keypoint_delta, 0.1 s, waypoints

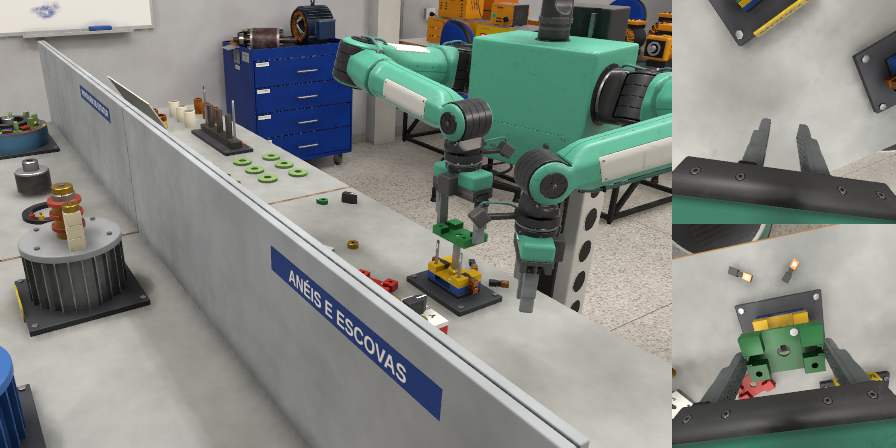R 237 486 1084, 3 100 -2, 52 -3 -85, 89. L 310 519 881, 0 100 0, 17 0 99, 32. Base. Camera 622, 0 40 91, 100 -1 0

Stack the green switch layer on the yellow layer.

R496505498506501492496501509 L500500500500500499501500499 B500500500
